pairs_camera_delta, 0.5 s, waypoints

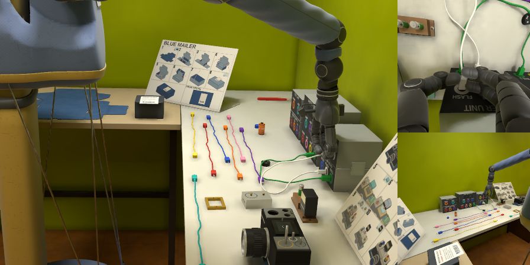R 370 65 1567, 4 92 38, -7 -38 92, 4, tips 0 -17 160, 15 5 160, -15 14 160. Base. Camera 640, 3 -95 -31

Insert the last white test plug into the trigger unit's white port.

position x=+1 y=+0 z=+0 rotation rx=+0.0 ry=+0.0 rz=-0.1 grip=+23 thumb thumb_x=+0 thumb_y=-8 thumb_z=-2 index index_x=+0 index_y=+20 index_z=+0 middle middle_x=+0 middle_y=+10 middle_z=+0 | base forward=+0 left=+0 turn_left=+0.0
